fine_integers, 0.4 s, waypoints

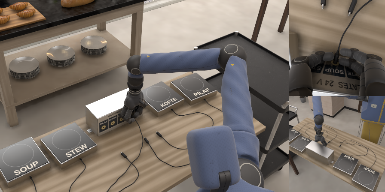R 758 -519 46, 1 -1 -100, 7 100 0, 14, tips 0 -19 158, 15 17 159, -15 17 159. Camera -129 580 1371, 46 -62 -64, -77 -64 6
75839,-51924,4558,1091,31327,-76,1366,0,-1916,15813,1517,1720,15899,-1517,1681,15943

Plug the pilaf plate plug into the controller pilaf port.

74018,-51634,6176,1100,31342,-72,2483,0,-2389,15827,1517,2320,15999,-1517,2281,16043
